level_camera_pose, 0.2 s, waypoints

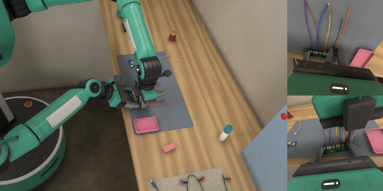R 42 854 647, 80 54 28, 33 0 -94, 85. L 85 853 617, -2 100 0, 34 0 -94, 15. Camera 870, 8 79 61, 99 -10 0
R511713412580554528533500406085 L521713404498600500534500406015

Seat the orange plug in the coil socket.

R511716412579555528533500406085 L521714404498600500534500406015
